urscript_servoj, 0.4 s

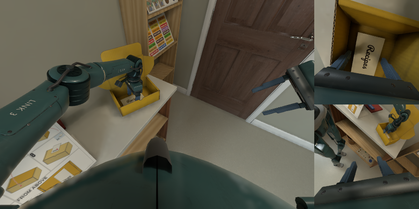R joints 86 95 -84 115 -47 70 -102, 356 -306 274, 12 71 -69, 88 25 41, 60. L joints 78 2 -110 30 -83 78 -28, 593 133 30, -9 14 -99, 84 54 0, 88. Torso joints 491. Base. Head 0 50. Camera 107 0 555, 64 0 -77, 0 -100 0
servoj([1.4976, 1.6583, -1.4611, 2.0124, -0.8217, 1.2298, -1.7741]) # right
rq_move(116) # right
servoj([1.3639, 0.0275, -1.9254, 0.5172, -1.4429, 1.3610, -0.4918]) # left
rq_move(51) # left
set_torso([0.491])
set_base([0.000, 0.000, 0.0000])
set_head([-0.0002, 0.8739])

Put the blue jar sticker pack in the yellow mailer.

servoj([1.4961, 1.6579, -1.4626, 2.0163, -0.8247, 1.2250, -1.7728]) # right
servoj([1.5614, 0.2274, -1.9423, 0.9103, -1.4008, 1.4284, -0.3402]) # left
set_torso([0.493])
set_base([0.000, 0.000, 0.0001])
set_head([-0.0016, 0.8724])
